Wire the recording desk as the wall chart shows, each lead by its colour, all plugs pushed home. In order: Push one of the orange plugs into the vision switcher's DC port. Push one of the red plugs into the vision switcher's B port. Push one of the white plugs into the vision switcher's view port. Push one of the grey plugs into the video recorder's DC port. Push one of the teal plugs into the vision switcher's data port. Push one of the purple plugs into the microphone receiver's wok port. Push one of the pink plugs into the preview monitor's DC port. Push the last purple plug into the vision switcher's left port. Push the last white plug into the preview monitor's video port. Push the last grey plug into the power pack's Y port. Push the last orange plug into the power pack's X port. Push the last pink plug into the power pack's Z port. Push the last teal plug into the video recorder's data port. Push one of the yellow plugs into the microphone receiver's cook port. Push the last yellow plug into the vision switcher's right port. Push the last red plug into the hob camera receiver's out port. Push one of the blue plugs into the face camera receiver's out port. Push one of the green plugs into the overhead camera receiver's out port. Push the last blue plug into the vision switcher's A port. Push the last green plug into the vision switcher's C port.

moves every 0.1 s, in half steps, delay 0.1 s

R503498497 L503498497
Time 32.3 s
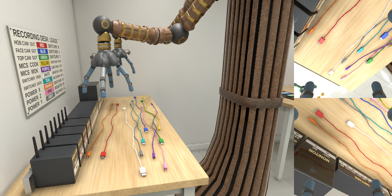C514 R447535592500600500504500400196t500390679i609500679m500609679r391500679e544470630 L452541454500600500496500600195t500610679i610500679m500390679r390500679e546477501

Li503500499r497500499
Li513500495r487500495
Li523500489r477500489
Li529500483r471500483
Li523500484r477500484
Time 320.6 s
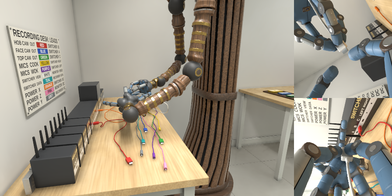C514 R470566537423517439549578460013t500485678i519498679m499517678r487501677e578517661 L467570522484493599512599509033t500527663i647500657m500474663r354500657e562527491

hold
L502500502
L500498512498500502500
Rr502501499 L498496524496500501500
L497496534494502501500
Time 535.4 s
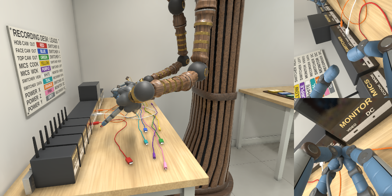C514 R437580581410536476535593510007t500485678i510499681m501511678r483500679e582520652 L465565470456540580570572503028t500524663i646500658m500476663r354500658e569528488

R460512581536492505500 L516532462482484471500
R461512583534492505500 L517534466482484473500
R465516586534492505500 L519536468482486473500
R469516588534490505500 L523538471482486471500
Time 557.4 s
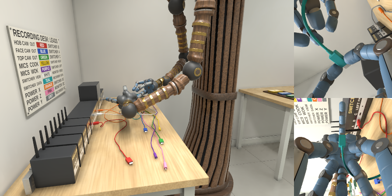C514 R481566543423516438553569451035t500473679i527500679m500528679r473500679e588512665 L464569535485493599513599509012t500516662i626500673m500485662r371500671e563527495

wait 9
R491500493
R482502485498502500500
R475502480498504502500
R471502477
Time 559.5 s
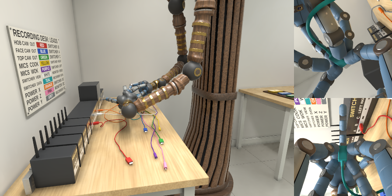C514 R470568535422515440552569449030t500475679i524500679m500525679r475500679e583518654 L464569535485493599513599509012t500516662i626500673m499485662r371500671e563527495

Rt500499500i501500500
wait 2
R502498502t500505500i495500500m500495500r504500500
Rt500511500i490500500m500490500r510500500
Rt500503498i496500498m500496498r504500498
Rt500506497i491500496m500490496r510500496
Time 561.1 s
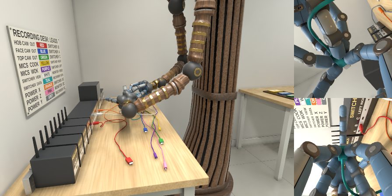C514 R470568536422515440552569449017t500482679i517499678m500519679r481500679e584518655 L464569535485493599513599509012t500516662i626500673m499485662r371500671e563527495

R502498502
Lt500496497i503500498m500507495
Rt500504498i494501497m500492496r508500496 Lt500499499i501500499m500503498
Lt500501500i501500500m500499500
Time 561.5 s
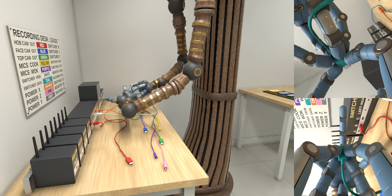C514 R470568536422515440552569449017t500482679i517499678m500519679r481500679e583518655 L464569535485493599513599509012t500516662i626500673m499485662r371500671e563527495

Lt500501500m500499500
Lt500502500m500498500
Lt500502499i501500500m500498499
Lt500506499i504500497m500494499r496500497
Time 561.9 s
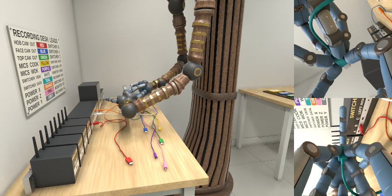C514 R470568536422515440552569449016t500482679i517499678m500518679r481500679e584518655 L464569535485493599513599509016t500518663i625500673m499482663r371500671e563527495

Lt500506500i512500492m500493500r492500494
Li508500494r490500492
Li516500488m501497501r492500494
hold
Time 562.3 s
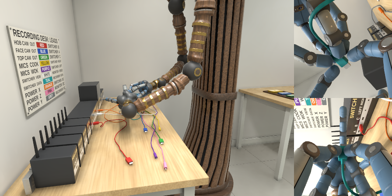C514 R470568536422515440552569449016t500482679i517499678m500518679r481500679e584518655 L464569535485493599513599509029t500524662i631500669m499476663r366500668e563527495

Li509500493r488500490
L503498496t500502501i505500496m500498500r490500491
L504500484i505500496r492500493
R502504500 L507502467m500499500
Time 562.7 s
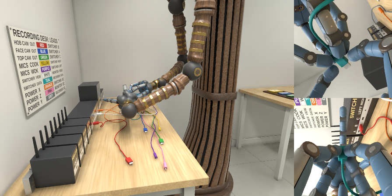C514 R470568536422515440552569449016t500482679i517499678m500518679r481500679e584518655 L464569534485493599513599509031t500525662i641500662m500475663r358500661e563527495

R506526499508506503500 L512502447498498500500r495500496
R511548496515510508500 L515502429494496499500i502500498
R511558492523512511500e514516449 L521504414484492498500r498500498
R510558489528514512500e519516438 L524504405474488496500
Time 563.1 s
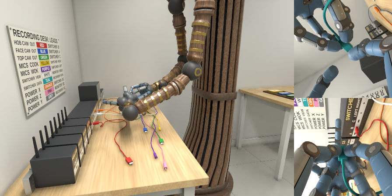C514 R471575536418516445547575452016t500482679i517499678m500518679r481500679e585520649 L466570521482497598513599505033t500526663i645500658m500474663r354500658e565527492

R500544484533514511500e518516436 L528504409469486493500
R493532479537510510500t500505498e513512437 L528504417469486491500
R483518475537506508500 L526504431469486489500
R478508472537502508500i493501497r509500496 L523506443469488489500e557498472
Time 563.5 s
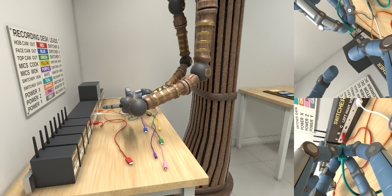C514 R470584533412521457536588470016t500483679i517499678m500518679r481500679e587523636 L472572501473521594520597484033t500526663i646500657m500474663r354500657e578528487

R474500474537500508500t500505497m500491495 L517508452470488487500
R467496477537500508500t500506497i492501496m500490495r510500495 L515508456470486485500
R462494482537498508500 L512508459472486484500
R460492486537496508500 L510508463472486484500
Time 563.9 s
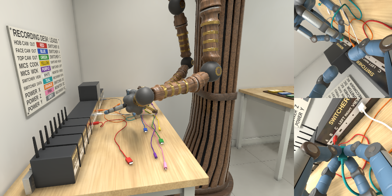C514 R464585528411526463530595492016t500483679i516499678m501518679r482500679e586524628 L475574491468542585530589467033t500526663i646500657m500474663r354500657e586527483

R456494495537496508500 L505506466472484486500
R453496503537496508500 L505506468472482486500
R452498513536496505500 L505506468472482488500
R450498521536498505500 L501504468472482488500
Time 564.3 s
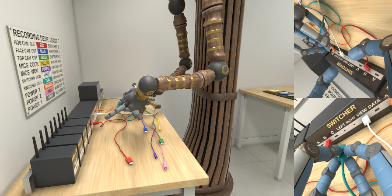C514 R454584526410530468524595521016t500483679i516499678m501518679r482500679e581526622 L476577482465563570545576454033t500526663i646500657m500474663r354500657e593526480

R451502527538498506500 L500502470472480488500
R450508535538498506500 L498502469471478490500
R453510542538496504500 L501502468473478492500
R455512546538496502500 L500498470473476492500
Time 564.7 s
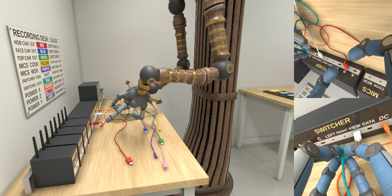C514 R441585533409535477519585550016t500483679i516499678m501518679r482500679e575527619 L475579473463580546561559447033t500526663i646500657m500474663r354500657e599525478

R456516552538498502500 L500498470475474494500
R456518550534498501500 L502498470474474496500
R456524538524498502500 L504496472474474496500
R459530520514500500500 L506496475476472496500
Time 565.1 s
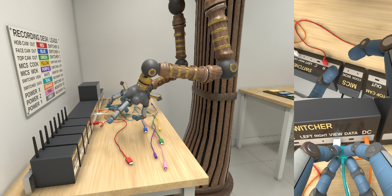C514 R432589542409538484517570569016t500483679i516499678m501518679r482500679e571528617 L475579466460588526572547449033t500526663i646500657m500474663r354500657e603524477

R467526507t500505498i493501497m499491496r509500496 L506494477478472499500
R478518501502500498500t500504498i495501498m499493497r507500497 L507494479478472501500
R492510501 L508494485482478501500
R500502502500500500500i494501497 L507494491488486502500
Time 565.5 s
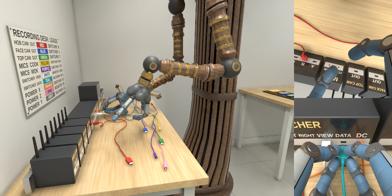C514 R424595544409539486517565574016t500483679i516499679m500518679r482499679e564528614 L476578459458591502582538458033t500526663i646500657m500474663r354500657e608523478

L505494497493492503500
hold
hold
hold
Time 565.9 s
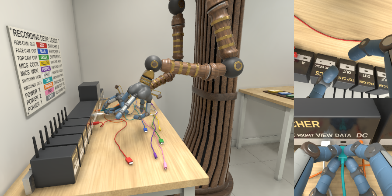C514 R424595544409540486517565574016t500483679i516499679m500518679r482499679e564528614 L477578457457590493585537462033t500526663i646500657m500474663r354500657e610522478

hold
hold
L503498505
R502498502
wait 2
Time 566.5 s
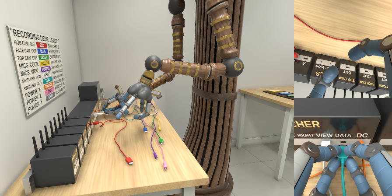C514 R424595544409540486517565574016t500483679i516499679m500518679r482499679e564528614 L477578458457590493585537462033t500526663i646500657m500474663r354500657e610522478

R496502501502498502500
R490506501505498507500i495501498
R486506502507498507500t500504498i496501498m500494497r506501497
R488506502507498507500
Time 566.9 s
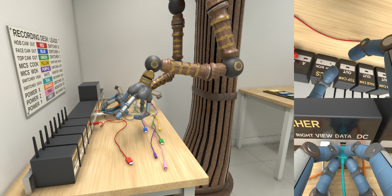C514 R423596544408537486515563576016t500483679i517499679m500518679r482499679e563528613 L477578458457590493585537462033t500526663i646500657m500474663r354500657e610522478

R494504501
R498500502t500503498
L502496502
hold
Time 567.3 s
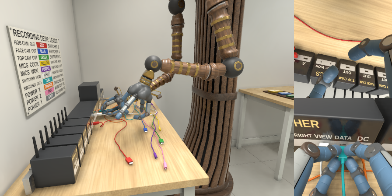C514 R421597544407536487513562578017t500482679i517499679m500518679r482499679e561528612 L477578458457590493585537462033t500526663i646500657m500474663r354500657e610522478

hold
R498500500
R496502499
R494504499
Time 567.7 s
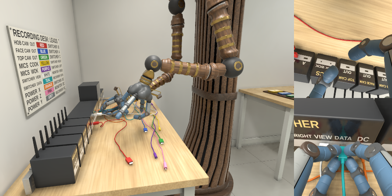C514 R421597544407536487513562578017t500482679i517499679m500518679r482499679e560528612 L477577458457590493585537462033t500526663i646500657m500474663r354500657e610522478

R494506501
R494504501
hold
R498500502501500496500
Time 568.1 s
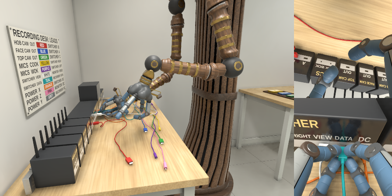C514 R419598544407536487513562578016t500482679i516499679m500518679r482500679e559528612 L477577458457590493585537462033t500526663i646500657m500474663r354500657e610522478

R498502502501500492500t500504498i495501497m500493497r507500497
R496502501501500492500t500505498
R495502503501500492500
R497502504
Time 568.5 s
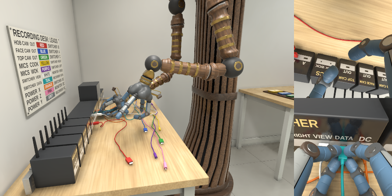C514 R419598544409540487516560578016t500483679i516500678m499518679r482500679e558528611 L477577458457590493585537462033t500526663i646500657m500474663r354500657e610522478

hold
hold
R500506502510500499500
R500510502518500501500
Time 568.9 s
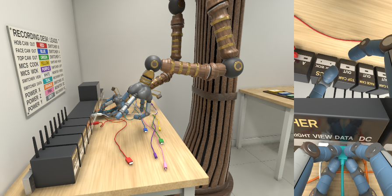C514 R419599544410542488516558580016t500483679i516500678m499519680r481500679e558528611 L477577458457590493585537462033t500526663i646500657m500474663r354500657e610522478

R498510502514500502500
hold
R495504503
R493504503
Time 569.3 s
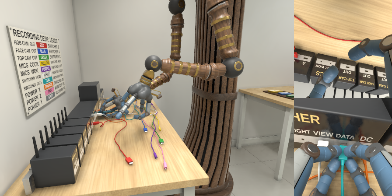C514 R419599544409541491516553583017t500483678i516500678m499519680r481500680e557528610 L477577458457590494585537462033t500526663i646500657m500474663r354500657e610522478

hold
hold
R497504504494500497500
R499504504490500497500
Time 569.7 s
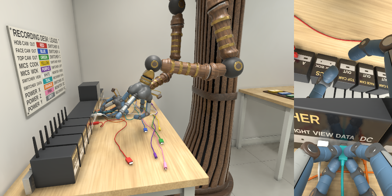C514 R419599544409541490516554583017t500483678i516500677m499519680r481500680e556528610 L477577458457590494585537462033t500526663i646500657m500474663r354500657e609522478

R499504504492500499500
hold
R495504503
R493504503
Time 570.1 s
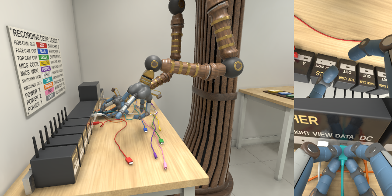C514 R419600544410541488516557581017t500483678i516500677m499519680r481501680e557528611 L477577458457590493585537462033t500526663i646500657m500474663r354500657e610522478

hold
hold
R497504504
R499504504
hold
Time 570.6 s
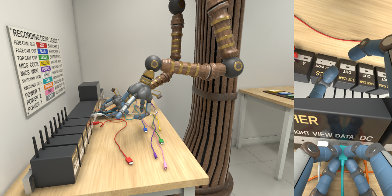C514 R419600544410541488516557581017t500483678i516500677m499519680r481501680e557528611 L477577458457590493585537462033t500526663i646500657m500474663r354500657e609522478

hold
R495504503
R493504503
hold
hold
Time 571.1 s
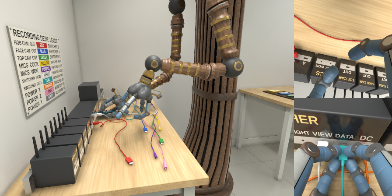C514 R419600544410541488516557581017t500483678i516500677m499519680r481501680e557528611 L477577458457590493585537462033t500526663i646500657m500474663r354500657e610522478

R500500502t500505498i494500498m501490495r510499495
R506498503i493500497m501488494r511499494
R510500503t500506497
R514500504
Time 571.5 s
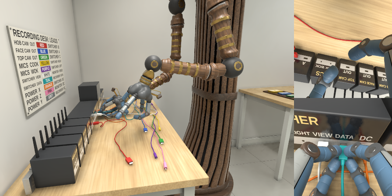C514 R419599544410541488516557580016t500483679i516500678m499519680r481500680e558528611 L477578458457590494585537462033t500526663i646500657m500474663r354500657e609522478

R518494505
R518488503
R512490502t500503499i498500499m501494497r503501499
hold
